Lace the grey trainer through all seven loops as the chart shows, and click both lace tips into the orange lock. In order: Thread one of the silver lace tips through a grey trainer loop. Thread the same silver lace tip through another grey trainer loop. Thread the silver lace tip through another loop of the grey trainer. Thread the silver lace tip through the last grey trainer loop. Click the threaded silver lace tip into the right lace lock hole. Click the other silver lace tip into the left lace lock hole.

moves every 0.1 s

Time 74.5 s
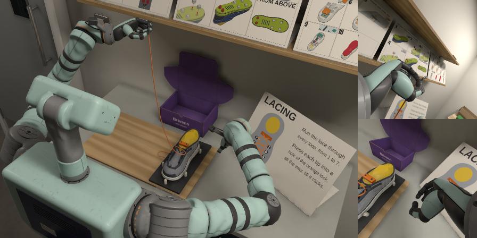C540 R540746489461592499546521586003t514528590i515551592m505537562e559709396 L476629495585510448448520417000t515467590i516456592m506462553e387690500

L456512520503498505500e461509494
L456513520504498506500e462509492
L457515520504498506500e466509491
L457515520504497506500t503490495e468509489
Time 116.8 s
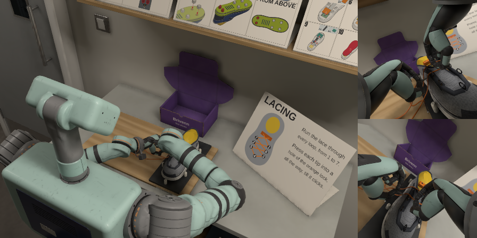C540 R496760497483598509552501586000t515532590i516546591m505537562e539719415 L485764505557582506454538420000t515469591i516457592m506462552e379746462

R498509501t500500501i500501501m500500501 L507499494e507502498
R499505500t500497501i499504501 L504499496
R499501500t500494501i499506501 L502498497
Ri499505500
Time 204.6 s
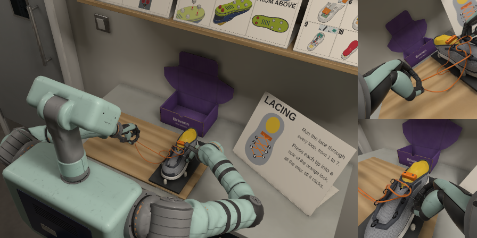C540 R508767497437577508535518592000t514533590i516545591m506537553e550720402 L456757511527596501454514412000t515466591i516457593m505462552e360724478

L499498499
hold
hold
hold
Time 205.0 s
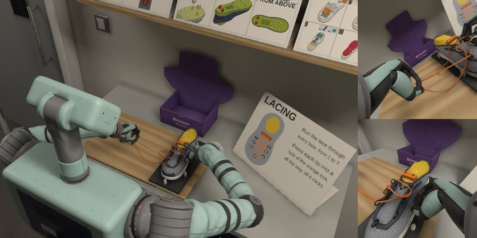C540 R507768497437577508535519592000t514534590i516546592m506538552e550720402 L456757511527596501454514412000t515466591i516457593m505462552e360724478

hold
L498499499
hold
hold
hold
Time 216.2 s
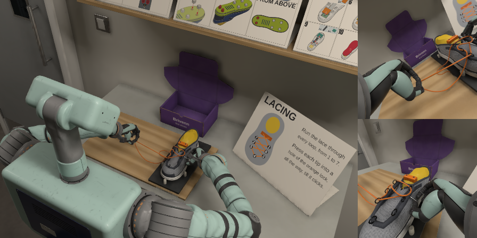C540 R508768497433571523532500595003t514528590i515551592m505536562e548728393 L456757511527596501454514412000t515466591i516457593m505462552e360724479

R498501500
hold
hold
Rt500502500i500497500
Rt500504500i501495500
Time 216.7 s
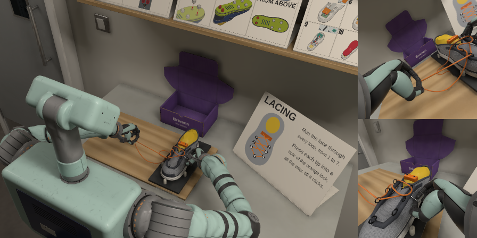C540 R508769497433571523532500595002t515529590i515551592m505536562e548728394 L456758511527596501454514412000t515466591i516457593m505462552e360724479

Rt500504500i501495500
Rt500504500i501494499
Rt500503500i500495499
Rt500503500
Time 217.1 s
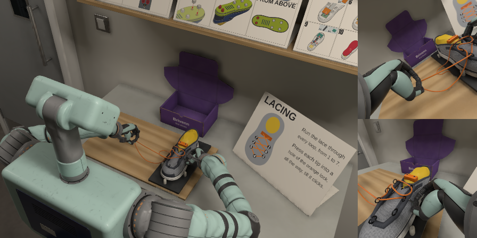C540 R508769497433571523532500595000t515533591i516544592m505536562e548728394 L456757511528596501454514412000t515466591i516457593m505462552e360724479

Rt500504500i500498500
Rt500500499i500499499
Rt501502498i501497498m500500498
Ri501496498m500500497
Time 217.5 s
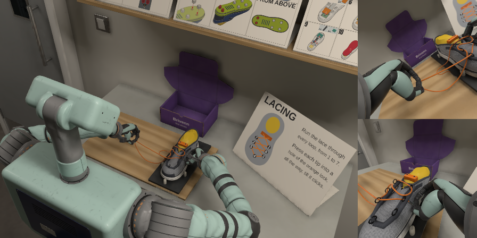C540 R508769497433571523532500595000t515534590i516543591m505536561e548728394 L456757511528596501454514412000t515466591i516457593m505462552e360724479

hold
Rt500502499m500500498
Rm500500498
hold
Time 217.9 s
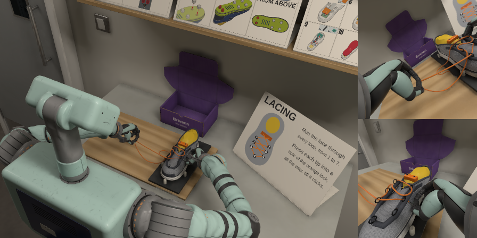C540 R508769497433571523532500595000t515534590i516543591m505536558e548728394 L456757511528596501454514412000t515466591i516457593m505462552e360724479

hold
Rm500500499
R501497498
R504495497
R506492496t500502499i500498499
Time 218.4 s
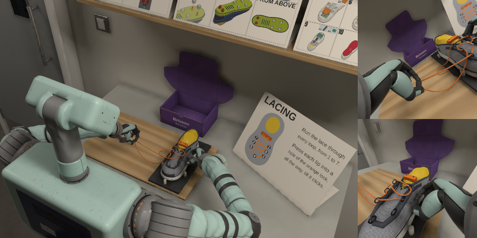C540 R509768497433571523532500595000t515534590i516543591m505537557e549728393 L456758511528596501454514412000t515466591i516457593m505462552e360724479

R507490496
R507488497499500499500
R504486501498501497500
R500484505497503494500
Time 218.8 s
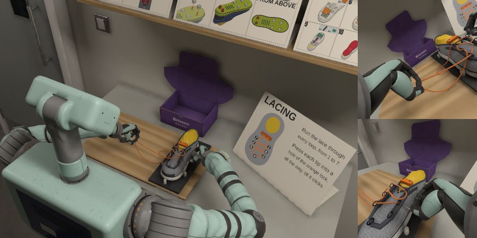C540 R511764496434572523533500595000t514534590i516543592m505536557e551725393 L456757511528596501454514412000t515466591i516457593m505462552e360724479

R497483508496504490500
R495482510495505488500t500501499
R494484510495506488500i500499499
R494487511495505489500
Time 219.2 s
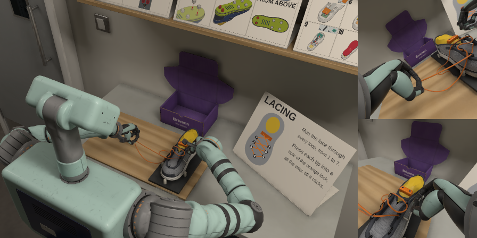C540 R510757501449583522540501592000t514533590i516543591m505536557e550722400 L456757511528596501454514412000t515466591i516457593m505462552e360724479

R492491511496504491500
R491494512497503493500
R491497512498503494500
R490500510498502495500
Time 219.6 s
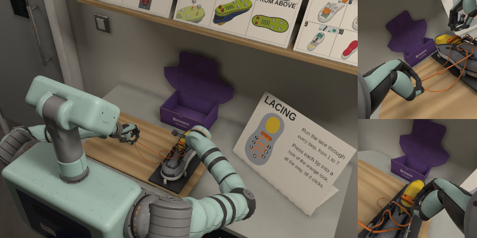C540 R507755506460590519545501589000t514533590i516543591m505536557e545720408 L456758511527596501454514412000t515466591i516457593m505462552e360724479

R492501508499502497500
R494502506500501498500 L499498499
R497502503 L498498499
R499503501t501502499 L498498500499501500500
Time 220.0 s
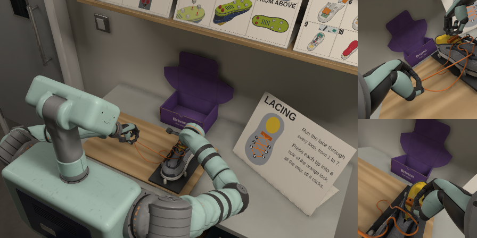C540 R504757509464591519546500589000t514533590i516543591m505536557e541720412 L456757511528596501454514412000t515466591i516457593m505462552e359723479

R500504499 L498498500
R500503498 L498497500
R500502498 L498497500
R501502498i501498499 L498498500
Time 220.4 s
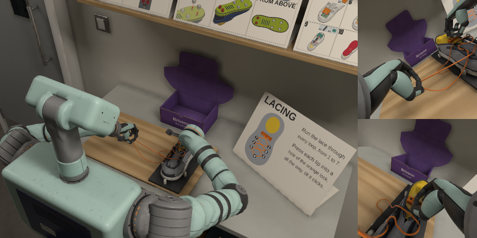C540 R504758510464591519546500589000t515534590i516543591m505536557e541721412 L455757512528596500454513412000t515466591i516457593m505462552e358722479

Rt500506498i501495497
Rt501508497i502492496m500501498
Rm500500498
Rm500500498
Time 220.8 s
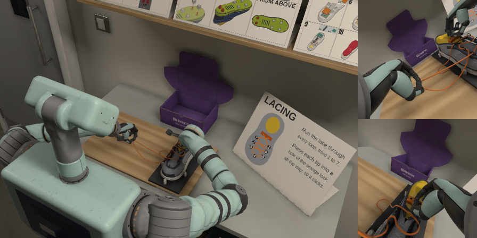C540 R504758509464591519546500589000t515534590i516543591m505537556e541721412 L454757512528596500454513412000t515466591i516457593m505462552e358722479

Rm500500498
hold
Rm500501498
hold
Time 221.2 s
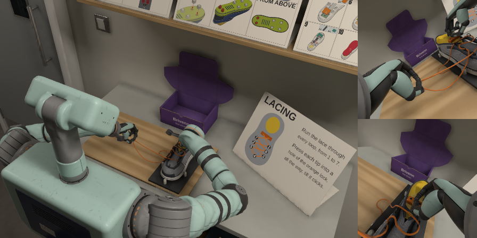C540 R504758510464591519546500589000t515534590i516543591m506537554e541721412 L454757512528596500454513412000t515466591i516457593m505462552e358722479

hold
hold
L501499499
L502499499
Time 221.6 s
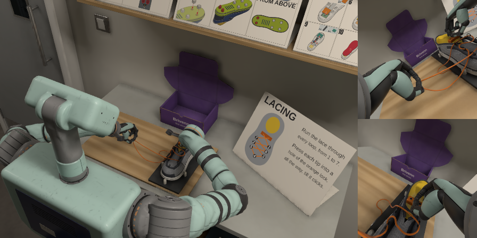C540 R504758510464591519546500589000t515534590i516543591m506538553e541721412 L454757512528596500454513412000t515466591i516457593m505462552e358722479

hold
hold
L500498499
hold
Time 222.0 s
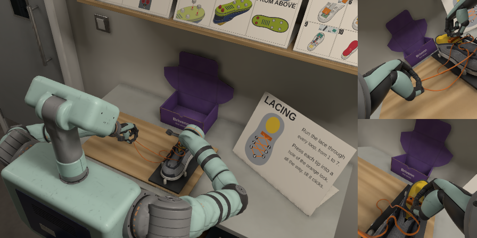C540 R504758510464591519546500589000t515534590i516543591m506538553e541721412 L455757512528596500454513412000t515466591i516457593m505462552e358722479

hold
hold
hold
L498498500
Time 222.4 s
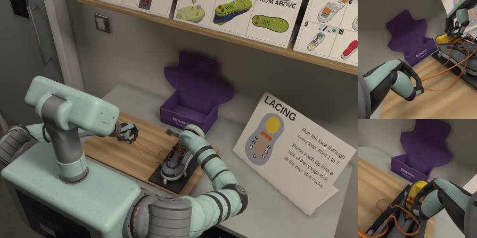C540 R504758510464591519546500589000t515534590i516543591m506538553e541721412 L455757512528596500454513412000t515466591i516457593m505462552e358722479

L496497501
L495497502
L495498502
L495498502i502509494
